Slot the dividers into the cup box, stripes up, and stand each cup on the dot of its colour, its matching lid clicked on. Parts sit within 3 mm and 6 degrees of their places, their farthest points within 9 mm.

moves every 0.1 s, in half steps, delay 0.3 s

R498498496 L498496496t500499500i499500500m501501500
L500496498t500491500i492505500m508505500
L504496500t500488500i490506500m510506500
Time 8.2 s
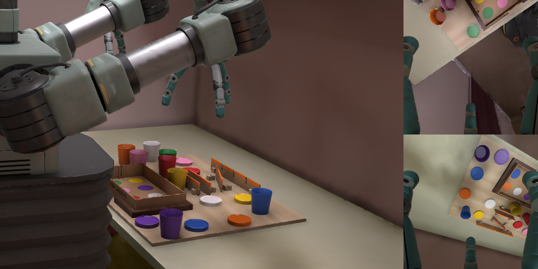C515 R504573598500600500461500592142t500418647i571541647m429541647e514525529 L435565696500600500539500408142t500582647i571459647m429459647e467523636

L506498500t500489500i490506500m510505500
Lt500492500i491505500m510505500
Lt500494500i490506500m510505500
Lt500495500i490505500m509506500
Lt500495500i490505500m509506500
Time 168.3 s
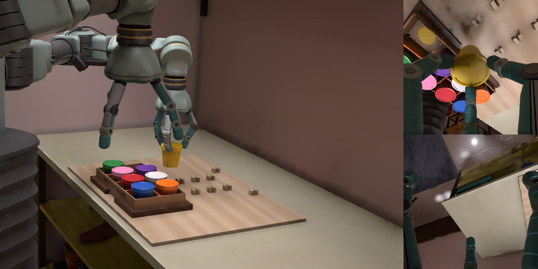C515 R471573529500600500543500590142t500418647i571541647m429541647e427525475 L481613675501600500596499529049t500533645i529483645m473484645e414560699

Re502502504 L427578531e424532503
L459602515e456542500
L482602505e486540498
L492590500e500534498
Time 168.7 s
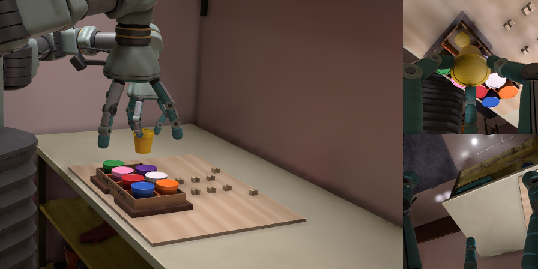C515 R471573529500600500543500590142t500418647i571541647m429541647e427525476 L463615683501600500597499525049t500533645i529483645m473484645e394560700

L496566500e506530498
L496542500500500500500
L498522500
Li468521483m531517483
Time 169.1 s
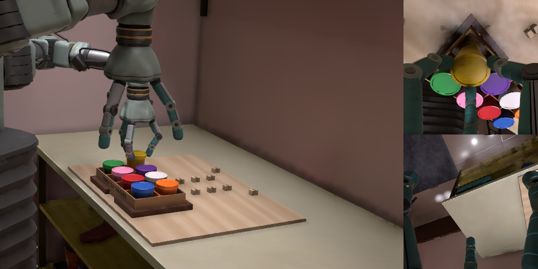C515 R472573529500600500543500590142t500418647i571541647m429541647e427525476 L461631684500600500597500525049t500533645i529483645m473484645e392566700

hold
hold
hold
L498496500
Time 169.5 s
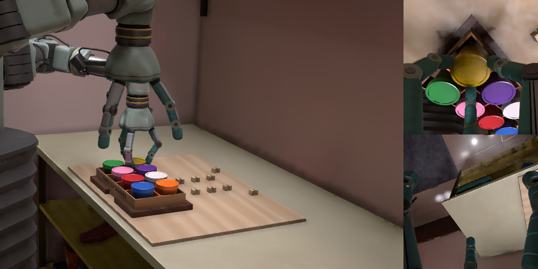C515 R471573529500600500543500590142t500418647i571541647m429541647e427525476 L461633684501600500597499525049t500533645i530483645m473484645e392567700

L500494498
L500496498
L500500498t500481493i474516489m524514489
Lt500493498i490506497m509505497
Lt500501500i500499500m499500500
L498498500t500502500i501499500m498499500
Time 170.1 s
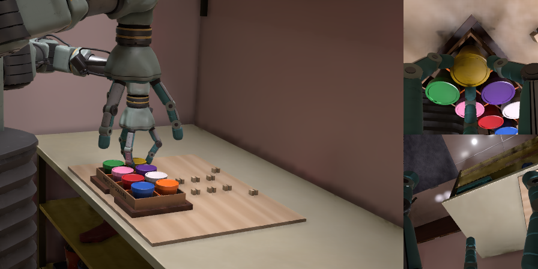C515 R471573529500600500543500590142t500418647i571541647m429541647e427525476 L461633684500600500597500525050t500533645i530483645m473484645e393567700

L498494500t500503500i502499500m498499500
L498480500t500504500i503499500m497499500
L494458500500498500500t500504500i503498500m496498500
L480422507500488500500t500512501i510494501m488494501
